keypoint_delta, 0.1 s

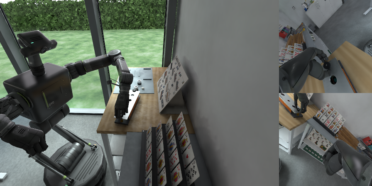R -401 487 350, 0 100 0, 100 0 0, 0, tips 21 44 80, 17 48 125, 6 43 74, -10 40 66, -22 39 59. L -128 585 652, 0 100 1, 23 -1 97, 34, tips 16 -22 125, 24 -71 125, 6 -71 125, -10 -41 61, -22 -40 56. Base. Camera 654, -1 55 83, 100 3 0

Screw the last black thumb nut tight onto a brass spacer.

R500500500t500500500i500500500m500500500r500500500l500500500 L500500501481500494518499501t500500500i500500500m501499500r500500503l501501502 B500500500
